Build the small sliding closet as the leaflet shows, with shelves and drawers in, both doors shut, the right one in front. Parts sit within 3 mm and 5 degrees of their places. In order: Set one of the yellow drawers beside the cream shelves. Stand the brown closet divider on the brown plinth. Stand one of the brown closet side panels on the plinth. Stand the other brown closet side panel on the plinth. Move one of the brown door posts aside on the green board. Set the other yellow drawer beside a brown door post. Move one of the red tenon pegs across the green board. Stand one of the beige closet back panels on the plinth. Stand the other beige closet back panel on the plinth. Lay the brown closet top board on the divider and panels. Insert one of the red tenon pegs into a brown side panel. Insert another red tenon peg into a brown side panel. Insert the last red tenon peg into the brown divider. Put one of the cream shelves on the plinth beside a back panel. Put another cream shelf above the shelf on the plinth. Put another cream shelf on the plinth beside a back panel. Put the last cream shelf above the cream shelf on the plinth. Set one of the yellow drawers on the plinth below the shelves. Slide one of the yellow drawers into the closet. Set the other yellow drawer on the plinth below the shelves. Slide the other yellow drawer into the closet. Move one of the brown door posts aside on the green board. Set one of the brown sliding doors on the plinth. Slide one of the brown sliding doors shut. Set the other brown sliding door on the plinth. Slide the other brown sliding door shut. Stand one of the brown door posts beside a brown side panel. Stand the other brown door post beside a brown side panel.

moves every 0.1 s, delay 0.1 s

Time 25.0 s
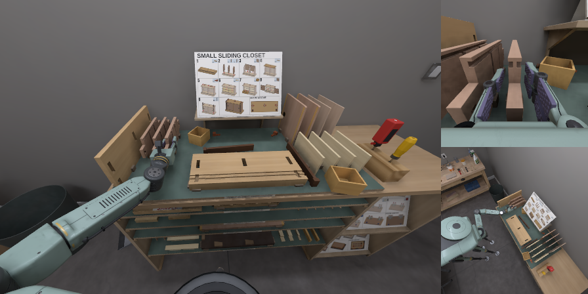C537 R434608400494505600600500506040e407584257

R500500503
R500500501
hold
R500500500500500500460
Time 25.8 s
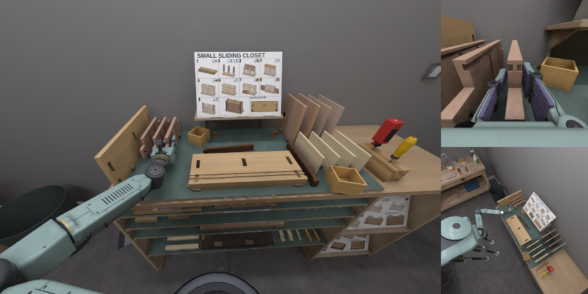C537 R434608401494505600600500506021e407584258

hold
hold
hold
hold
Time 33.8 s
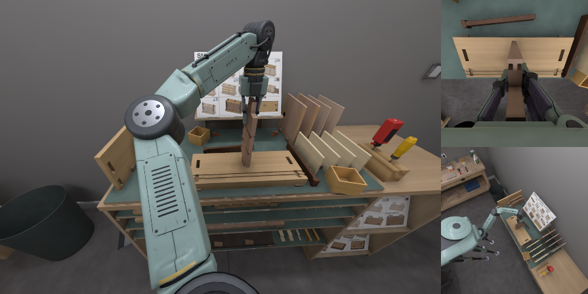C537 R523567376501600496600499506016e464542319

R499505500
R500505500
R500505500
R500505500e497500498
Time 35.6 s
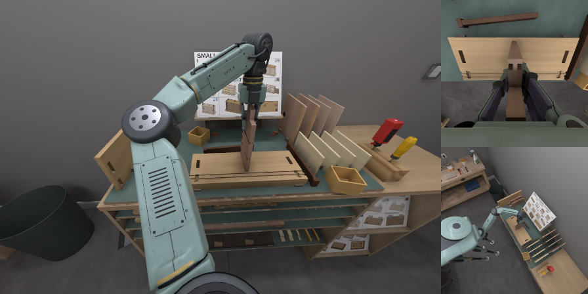C537 R523572376501600496600499506016e462544320

hold
hold
hold
hold
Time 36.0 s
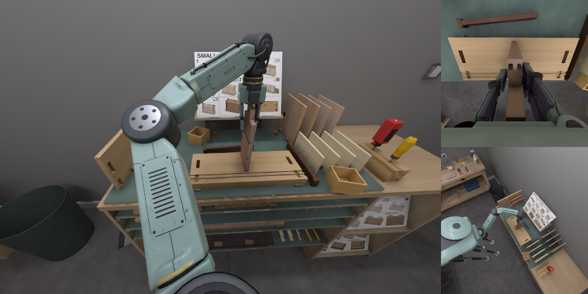C537 R523572376501600496600499506036e462544320

hold
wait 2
R501500494
R501499486
R501497474
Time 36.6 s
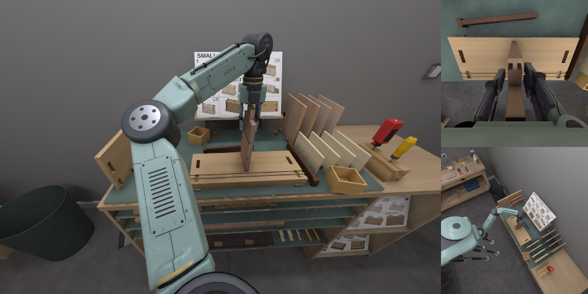C537 R524572374501600496600499506036e460544319

R502496463e482494487
R503495456e481492484
R501495455499500499496e480494484
R496500458500500497500e473501482
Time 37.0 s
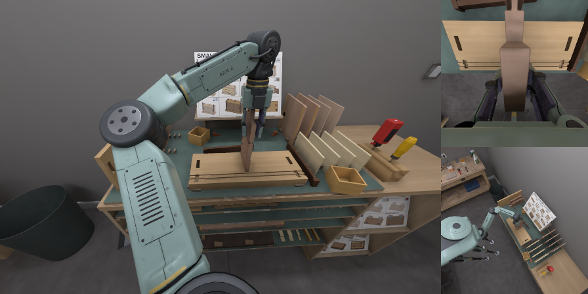C537 R524570359501600497600499506036e452542313

R490507461501501493500e465510480
R481514466502501489500e454524476
R476518471502501486500e449534472
R479516480502501488500
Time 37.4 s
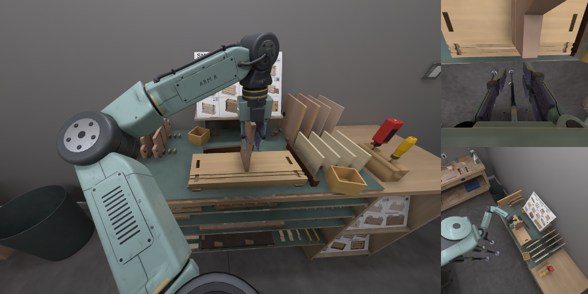C537 R519574343513599501599487505032e434550302

R486511488501501491500
R493506494
hold
R500500500500500500500
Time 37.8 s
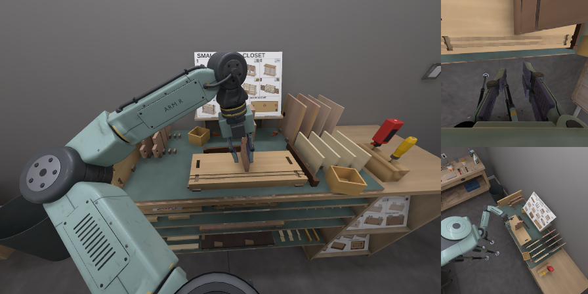C537 R514578338523597502597477503032e428557298

hold
hold
B501503500
B503507500
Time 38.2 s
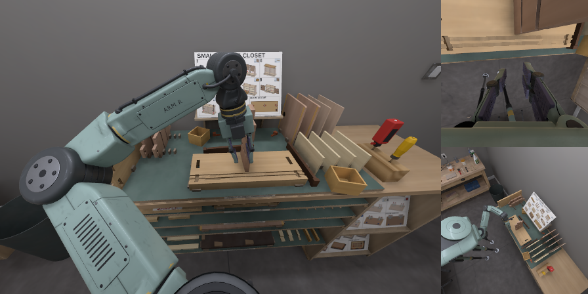C537 R514578338523597502597477503032e427557298

B505513500
B508518500
B509523500
B511528500
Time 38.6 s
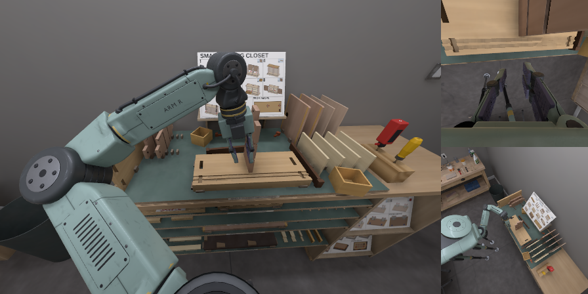C537 R514578338523597502597477503032e426557299

B513531500
B515535500
R500501501 B516538500
B516541500
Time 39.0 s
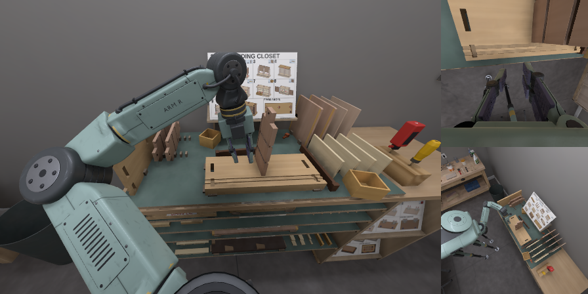C537 R514578338523597502597477503032e425557299

B517542500
B517543500
B518544500
B518543500
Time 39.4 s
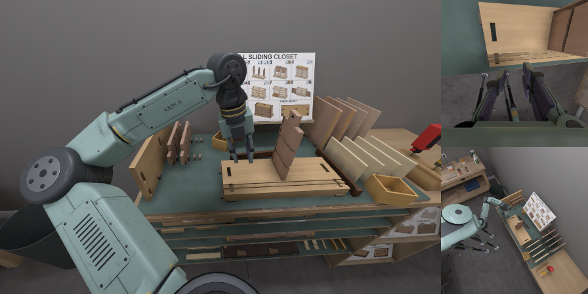C537 R514578338523597502597477503032e428557298

B518543500
B517541500
B516539500
B515538500
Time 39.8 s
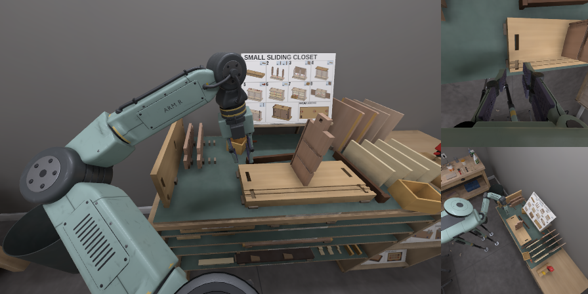C537 R514578338523597502597477503032e425557299

B513533500
B512529500
B511525500
B508521500
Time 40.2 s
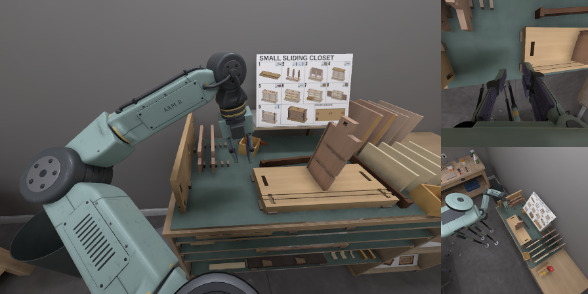C537 R514578338523597502597477503032e426557299

B506516500
B504511500
hold
hold
